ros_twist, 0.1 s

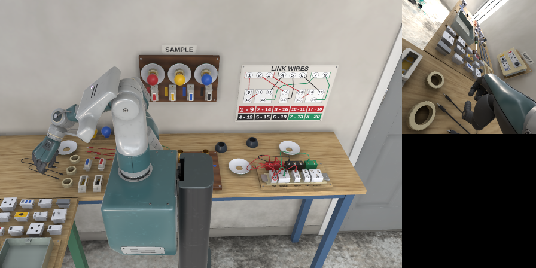R 495 -423 898, 29 0 -96, 30 95 9, 5, tips 18 33 107, 18 62 107, 7 44 75, -10 40 66, -21 39 60. Base. Camera -78 599 1916, -3 -78 -63, -100 1 3

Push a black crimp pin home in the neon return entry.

twist: {linear: {x: -0.050, y: 0.005, z: -0.067}, angular: {x: 0.11, y: 0.74, z: 0.01}}
gripper: {position: 0.005}
thumb: {thumb_x: 0.000, thumb_y: 0.000, thumb_z: 0.000}
index: {index_x: 0.000, index_y: 0.000, index_z: 0.000}
middle: {middle_x: 0.000, middle_y: 0.000, middle_z: 0.000}
ring: {ring_x: 0.000, ring_y: 0.000, ring_z: 0.000}
little: {little_x: 0.000, little_y: 0.000, little_z: 0.000}
cmd_vel: {linear: {x: 0.000, y: 0.000}, angular: {z: 0.00}}
